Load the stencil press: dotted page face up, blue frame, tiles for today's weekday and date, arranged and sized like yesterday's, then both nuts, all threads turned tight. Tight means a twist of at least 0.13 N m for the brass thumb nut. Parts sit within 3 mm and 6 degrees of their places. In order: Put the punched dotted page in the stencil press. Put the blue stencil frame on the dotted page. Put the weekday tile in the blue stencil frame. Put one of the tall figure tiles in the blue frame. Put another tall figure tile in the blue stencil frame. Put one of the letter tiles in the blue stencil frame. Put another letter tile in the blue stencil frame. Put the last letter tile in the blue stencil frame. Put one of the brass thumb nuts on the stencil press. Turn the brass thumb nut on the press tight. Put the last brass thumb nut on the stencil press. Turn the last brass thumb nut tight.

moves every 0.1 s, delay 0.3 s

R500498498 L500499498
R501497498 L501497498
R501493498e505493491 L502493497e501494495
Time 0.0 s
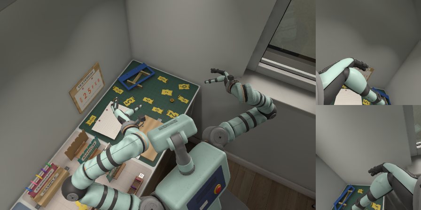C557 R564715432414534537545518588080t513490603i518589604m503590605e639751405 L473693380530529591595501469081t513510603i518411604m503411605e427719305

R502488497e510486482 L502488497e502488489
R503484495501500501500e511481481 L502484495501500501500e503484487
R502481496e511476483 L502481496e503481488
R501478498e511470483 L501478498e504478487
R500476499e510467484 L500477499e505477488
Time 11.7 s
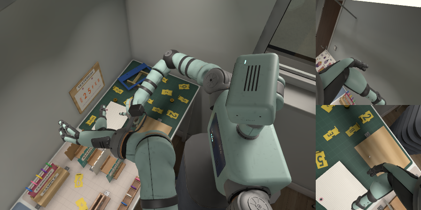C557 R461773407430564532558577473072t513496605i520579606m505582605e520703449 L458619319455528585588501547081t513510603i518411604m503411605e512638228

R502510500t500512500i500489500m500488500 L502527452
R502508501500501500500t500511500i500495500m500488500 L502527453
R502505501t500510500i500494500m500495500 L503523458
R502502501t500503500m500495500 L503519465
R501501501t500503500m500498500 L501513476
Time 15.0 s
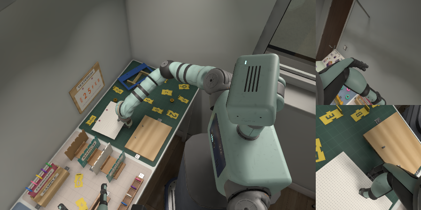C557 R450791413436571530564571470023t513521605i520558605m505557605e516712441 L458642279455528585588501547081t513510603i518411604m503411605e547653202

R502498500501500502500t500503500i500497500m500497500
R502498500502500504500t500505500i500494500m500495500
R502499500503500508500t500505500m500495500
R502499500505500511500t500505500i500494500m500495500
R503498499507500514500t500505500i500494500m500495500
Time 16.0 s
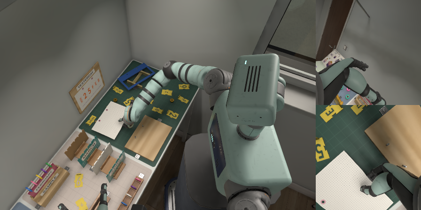C557 R450790413422550537545586478007t513529605i520548606m505549606e521715442 L458642279455528585589501547081t513510603i518411604m503411605e547653202

R504491499507500515500t500505498i499497498m500498498
R505488499507500516500i499498499
R505486498508500516500t500506498i499497499m500497499
R507486497508500516500
R512487494506500514500
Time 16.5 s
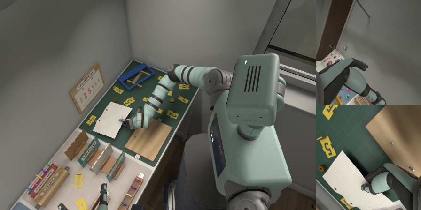C557 R451787412412521542519598491000t513533605i520543606m506544605e527721442 L458642279455528585589501547081t513510603i518411604m503411605e547653202

R519489490505501511500
R528493486504501508500
R536495482503501505500
R540496479
R542498478501502501500
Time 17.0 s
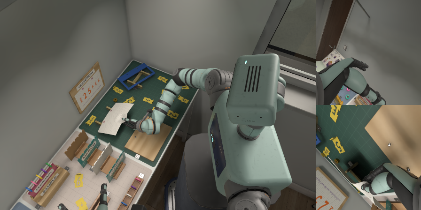C557 R457779410410492543492600503000t513533604i520543606m506544605e534727441 L458642279455528585589501547081t513510603i518411604m503411605e547653202

R543499478501502501500
R543499478500502501500
R540500479
R537501481500501499500
R531504484498501496500
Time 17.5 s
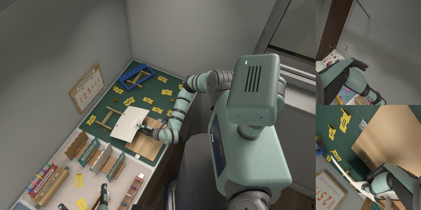C557 R478778398412486545488599506000t513533604i520543606m506544605e547737437 L458642279455528585589501547081t513510603i518411604m503411605e547653202

R523507489497501494500
R515509493496500493500e505502497
R508509496495500492500
R504506498496500493500
R503504499498500496500
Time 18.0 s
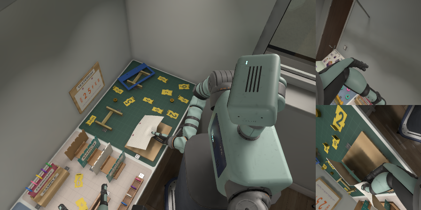C557 R497780389412492547493600504000t513533604i520543606m506544605e560743430 L459642279455528585589501547081t513510603i518411604m503411605e547653202

Rt501506499m499496499
hold
hold
hold
hold
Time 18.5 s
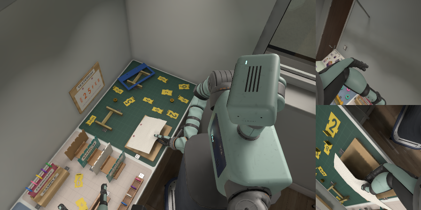C557 R499784387412503547503600498000t513533605i520543606m506544606e560743430 L458642279455528585589501547081t513510603i518411604m503411605e547653202

hold
R500499501
hold
R500499501
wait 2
R501499501499500499500
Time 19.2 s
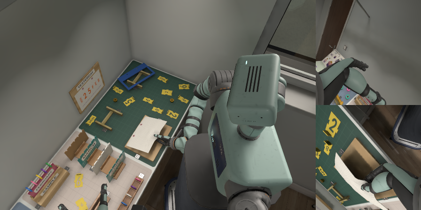C557 R499784387412503547503600498000t513533605i520543606m505543606e560743430 L458642279455528585589501547081t513510603i518411604m503411605e547653202

R501500502498500497500
R502501502496500493500
R502501502494499488500
R502502501492499485500
R501503500492500484500
R500502500492501484500
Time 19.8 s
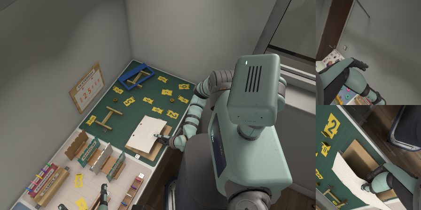C557 R500785388413513547511599494000t513533605i520543606m505543606e560743432 L458642279455528585589501547081t513510603i518411604m503411605e547653202

R500501501491500484500
R500501501491500484500
R500501501491500484500e489494506
R500501501491500484500
R499501501492500485500
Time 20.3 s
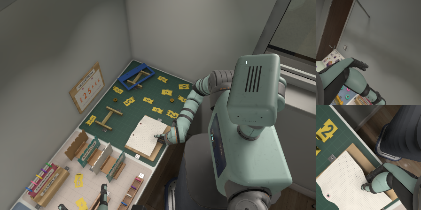C557 R500788388421546541540589479000t513533605i520543606m505543606e558740435 L458642279455528585589501547081t513510603i518411604m503411605e547653202

R499500501494500489500
R500499501497501493500
R501499500499500497500
R501499500499500499500
hold
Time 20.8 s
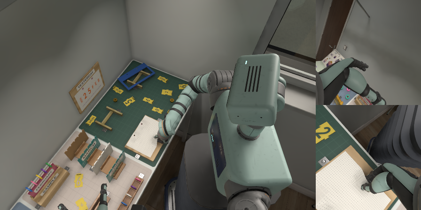C557 R500790388436569533561572467000t513533605i520543606m505543606e553737437 L458642279455528585588501547081t513510603i518411604m503411605e547653202

hold
R501498501502500504500
R502497501505500509500
R502497500509500517500
R502496500513500524500
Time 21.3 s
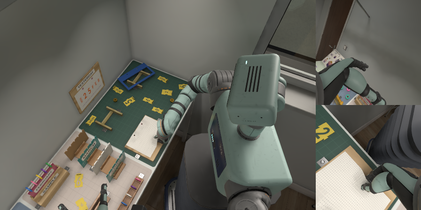C557 R500790388437570533562571467000t513533605i520543606m505543606e552737438 L458642279455528585589501547081t513510603i518411604m503411605e547653202

R502495500515500528500
R502494499515500528500
R502494498512499524500
R501495498509499517500
R501498497502500503500
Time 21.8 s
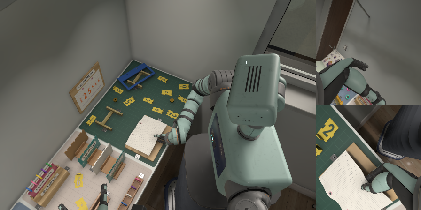C557 R500787388417532545529595485000t513533605i520543606m505543606e558740435 L459642279455528585589501547081t513510603i518411604m503411605e547653202

R501501498494500490500
R501503499489500480500
R501504500486500473500
R500503501485500471500
R499502501486500474500
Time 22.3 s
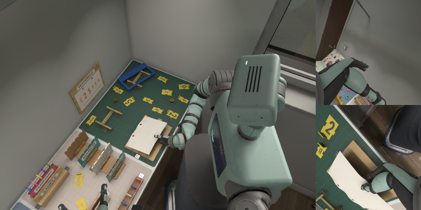C557 R500786387414524546521597489000t513533605i520543606m505543606e560742432 L459642279455528585589501547081t513510603i518411604m503411605e547653202

R499501501489500481500
R499500501493500488500
R500499500497500494500
hold
hold
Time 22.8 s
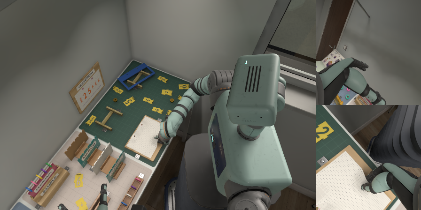C557 R500790386434567535559575469000t513533605i520543606m505543606e555740435 L458642279455528585588501547081t513510603i518411604m503411605e547653202

hold
hold
R501499501
hold
R502499500
R503499499
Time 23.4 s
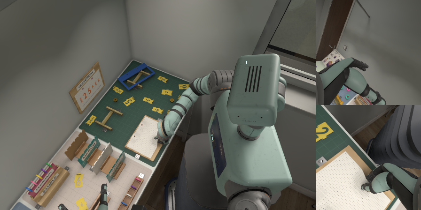C557 R500790386437571533563571467000t513533605i520543606m505543606e554739435 L458642279455528585589501547081t513510603i518411604m503411605e547653202

R503498499
R503498499
R503499500
R502499500
hold
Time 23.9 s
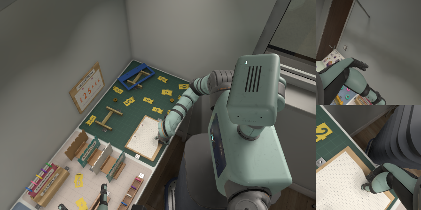C557 R501790386437571533563571467000t513533605i520543606m505543606e554740435 L458642279455528585589501547081t513510603i518411604m503411605e547653202

Rt501505498i500498499m500498498
Rt500502500i500499500m500499500
Rt500499500i500501500m500501500
Rt500498500m500501500
Rt500498500i500504501m500502500
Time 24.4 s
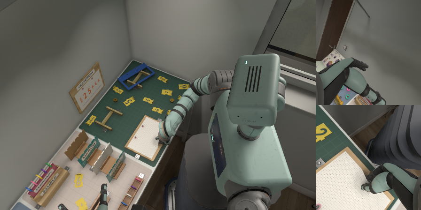C557 R502790386437571533563571467000t513533605i520543606m505543606e555740435 L458642279455528585589501547081t513510603i518411604m503411605e547653202

Rt500498500i500504500m500503500
Rt500495499i500508500m500506500
Ri500508499m500507499
Rt500497499m500505499
Ri500503500
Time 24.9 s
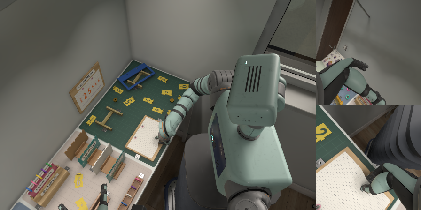C557 R502790386437571533563571467003t513530605i520545606m506546606e555740435 L458642279455528585589501547081t513510603i518411604m503411605e547653202

Ri500501500
Rt500501500i500499500
hold
hold
hold
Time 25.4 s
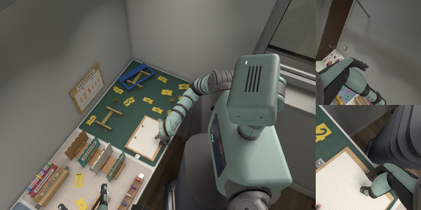C557 R502790386437571533563571467013t513526604i520552606m506552605e555740435 L458642279455528585589501547081t513510603i518411604m503411605e547653202

hold
R503499499t500499500i500501500m500501500
R505499498
R509498496500500501500
R513496494501500502500
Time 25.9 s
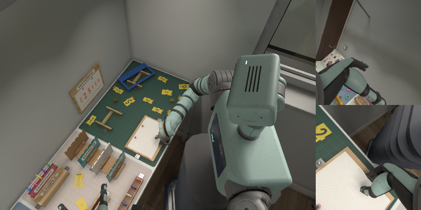C557 R502790386437571533563571467012t513527604i520551606m506552605e555740435 L458642279455528585589501547081t513510603i518411604m503411605e547653202

R514491494502500503500
R513485496500501504500t500497500i500503500m500502500
R508480504496505504500t500495500i500505500m500505500
R501479514491510504500
R493484527484516505500
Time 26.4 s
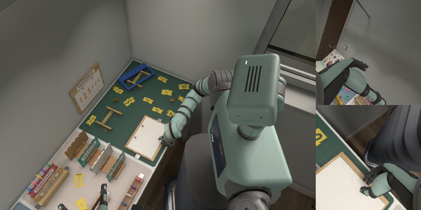C557 R507787383435568534560573468014t513526604i520552606m506553605e558741434 L458642279455528585589501547081t513510603i518411604m503411605e547653202

R488490537479521505500
R485493543476524504500e530463533
R483494546474527504500e533465525
R483495546475528504500e531471517
R483495546476529504500e526478510
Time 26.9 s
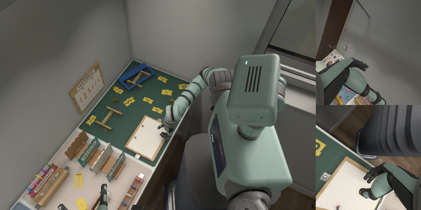C557 R505779396439573533540563434023t513522604i520557606m506558605e567730447 L458642279455528585589501546081t513510603i518411604m503411605e547653202

R482495546477530504500e522485505
R482495546478531503500e517492501
R483496546479532502500e513498498
R483496546480532501500e508504496
R483496545480533501500
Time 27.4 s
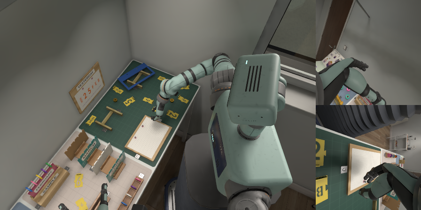C557 R496778419450582527496528404023t513521604i520557606m506558605e581716456 L459642280455528585589501547081t513510603i518411604m503411605e547653202

R483496545481533501500
R483497545483534500500
R483497544484535498500
R482497544485535498500
R482497545486535497500
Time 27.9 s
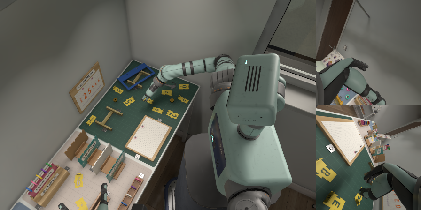C557 R485776447464592518433489426023t513521604i520557606m506558605e585717454 L459642280455528585589501547081t513510603i518411604m503411605e547653202

R483496544487536497500e481502502
R483497544489536496500e478507499
R483497545490536495500e473510497
R482497545491537495500
R482497544492538494500
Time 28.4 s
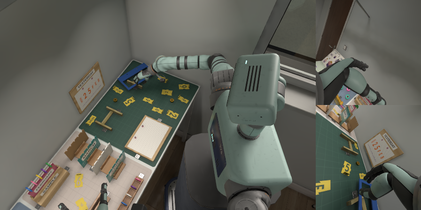C557 R476774473479597510403480489023t513521604i520557606m506558605e577717456 L458642280455528585588501547081t513510603i518411604m503411605e547653202

R482497543493537493500
R484497539495534493500
R486497533497529494500
R490497522499520495500
R495497512500512496500
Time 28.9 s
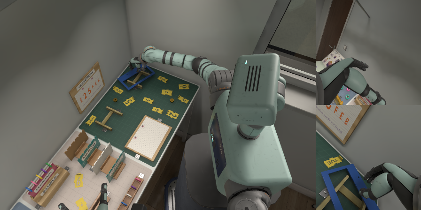C557 R466773498494600502418494557023t513521604i520557606m506558605e557720454 L458642280455528585588501547081t513510603i518411604m503411605e547653202

R498498505501506498500
R500498500501502499500
hold
hold
hold
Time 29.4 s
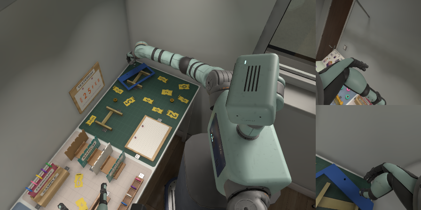C557 R462772508500600499436500577023t513521604i520557606m506558605e540718452 L458642280455528585588501547081t513510603i518411604m503411605e547653202

hold
hold
R501498498
hold
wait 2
R501501500 L501502499
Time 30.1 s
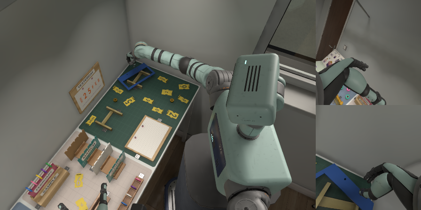C557 R462772507501600500436501577023t513521604i520557606m506558605e540718452 L458642280455528585589501547081t513510603i518411604m503411605e547653202

R501508500e498513497 L500509499e495515499
R501516499e498524497 L500516499e491528498
R500521499e499528498 L500520499e491532498
R500516500e499526499 L501517499e493529499
R501510499e500520499 L502511500e495522499
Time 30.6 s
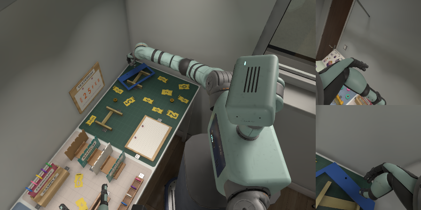C557 R463775507501600500436501577023t513521604i520557606m506558605e540720451 L458645280455528585588501547081t513510603i518411604m503411605e546655201

R501502499e500510499 L504502500e496512500
Re499502499
L503498499
R501498499
hold
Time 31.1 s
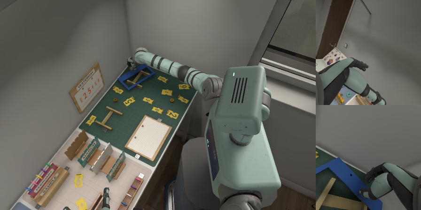C557 R462782507501600500436501577023t513521604i520557606m506558605e540732450 L458652280455528585588501547081t513510603i518411604m503411605e543668201

Rt500497500i500503500m500503500
R500499500t500491500i500509500m500508500
R501500500500500501500t500486500i500514500m500513500
R501500500t500486500i500513500m500513500
R501500500
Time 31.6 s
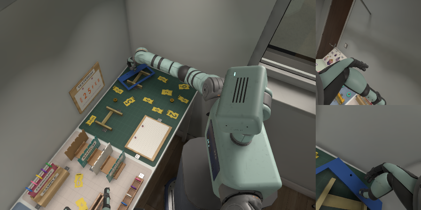C557 R462782507501600500436501577024t512521604i520558606m506558605e540731450 L458652280455528585588501547081t513510603i518411604m503411605e543668201

hold
hold
hold
hold
hold
hold
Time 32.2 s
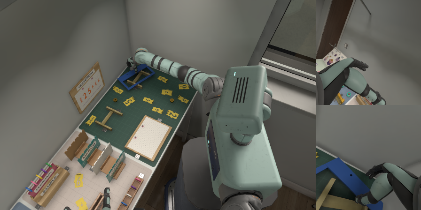C557 R462783507500600500436500577055t512505604i520573606m506573605e539732450 L458652280455528585588501547081t513510603i518411604m503411605e543668201

R502498499
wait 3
R501501500
R500504500
R500508500
R500512500
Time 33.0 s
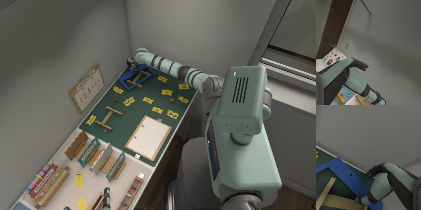C557 R462783507500600500436500577056t512505604i520573606m506574605e540732450 L458652280455528585588501547081t513510603i518411604m503411605e543668201

R500512500
R500510499
R501507499
R501503499
hold
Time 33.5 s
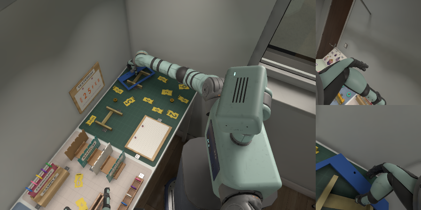C557 R462789508500600500436500577056t512505604i520573606m506574605e537732449 L458652280455528585588501547081t513510603i518411604m503411605e543668201

R501498500
Rt500504500i500499499m500497500
Rt500506500i500497499m500495500
Ri500496500
Rt500505500i500494500m500495500
Rt500505500i500494500m500495500
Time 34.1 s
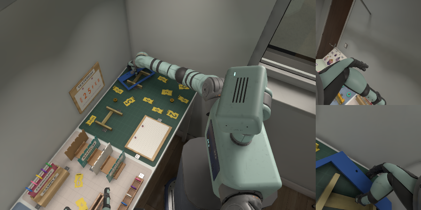C557 R462791508500600500436500577053t512506604i520572605m506572605e536732448 L458652280455528585588501547081t513510603i518411604m503411605e543668201

Ri500495500m500495500
Rt500504500i500495500m500495500
Rt500499500i500495500m499500500
Rt500504500i500499500m500499500
Rt501512499i499497500m500496499
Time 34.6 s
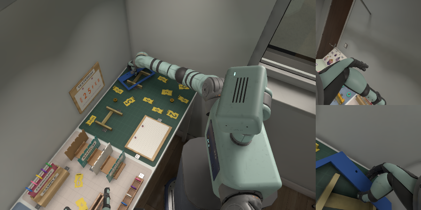C557 R462791508500600500436500577039t513513605i520565605m506565605e536732448 L458652280455528585588501547081t513510603i518411604m503411605e543668201

Rt502520496i499494499m500492498
Rt502519496i499492499m500491498
Rt501519495i499489498m500489497
Ri499488498
Rm499489497
R501497499t501519496i499489498
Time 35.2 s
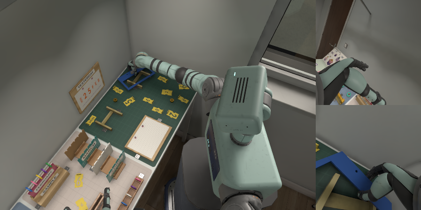C557 R462791508500600500436500577036t513515605i520564605m505564605e536732448 L458652280455528585588501547081t513510603i518411604m503411605e543668201

R501494499
R501489499
R501485499
R501486500
R501489500
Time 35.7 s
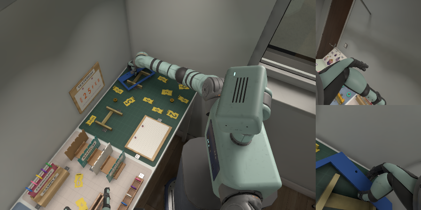C557 R462790507500600500436500577036t513515604i520563605m505563605e537732448 L458652280455528585589501547081t513510603i518411604m503411605e543668201

R501493499
R501496499
hold
hold
R502496495501499500500
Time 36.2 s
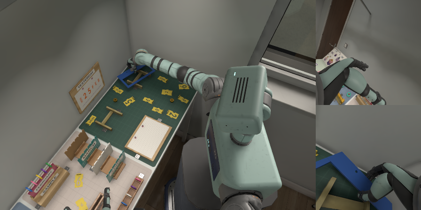C557 R462785508500600500436500577036t513515604i520563605m505563605e538732449 L458652280455528585588501547081t513510603i518411604m503411605e543668201

R503495488
R506495478500498500500
R508495468499496501500
R510496458499495500500
R511497451500495500500
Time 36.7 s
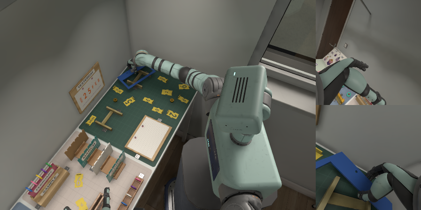C557 R462784504500600501435499576036t513515604i520563605m505563605e541733449 L458652280455528585589501547081t513510603i518411604m503411605e543668201

R511498449500495500500
R511499448499495500500
R512500447499494500500
R512500447499494499500
R512499448499495499500
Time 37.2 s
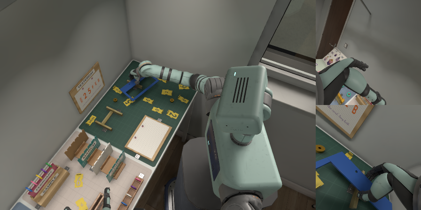C557 R468783479499600501429499570036t513514604i520563605m505563605e556742445 L458652280455528585589501547081t513510603i518411604m503411605e543668201

R511499448499495500500
R511500448499494500500
R512500447499494500500
R511500447499494500500
R511500448499494499500
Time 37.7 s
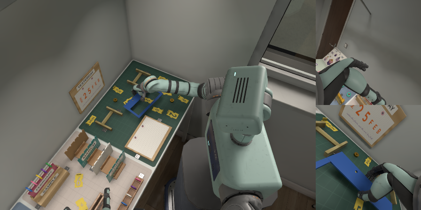C557 R474784450499600500422499563036t513514604i520563605m505563605e566750436 L458652280455528585588501547081t513510603i518411604m503411605e543668201

R512499448500495499500e506509480
R512500449500495500500e506509480
R511502451499494500500e506509479
R510505454499494500500e505508479
R509507462499496500500e504505483
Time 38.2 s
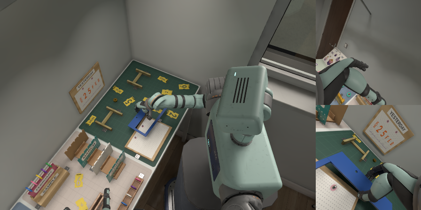C557 R480784422499600501416499554036t513514604i520563605m505563605e571756425 L458652279455528585589501547081t513510603i518411604m503411605e543668201

R507509472499497500500
R504508484
R502505493t500520496i500490498m500491498
R502502498
hold
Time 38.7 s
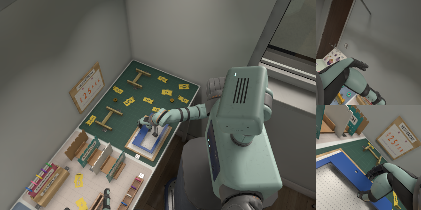C557 R484788402499600500412499548036t513514604i520563605m505563605e574760415 L458652279455528585588501547081t513510603i518411604m503411605e543668201

hold
hold
hold
hold
Rt503520495
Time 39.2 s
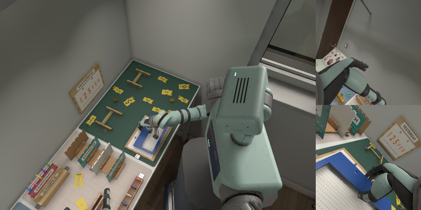C557 R485789400499600499412499547036t511515604i521563605m505564605e575760414 L458652279455528585588501547081t513510603i518411604m503411605e543668201

hold
hold
hold
hold
hold
R500499501
